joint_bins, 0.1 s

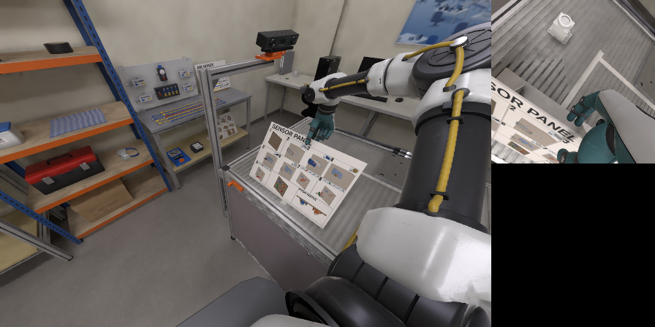R joints -30 126 83 122 -63 73, 420 -560 1151, -13 49 -86, 21 -84 -50, 42, tips 15 19 124, 23 76 125, 7 76 125, -10 40 65, -21 39 59. Torso joints 434. Base. Head -30 42. Camera 64 -48 1544, 64 -37 -67, -50 -87 0

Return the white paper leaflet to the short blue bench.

128 129 128 128 128 128 125 128 128 128 128 128 128 128 128 128 128 128 128 128 128 128 128 128 128 128 128 128
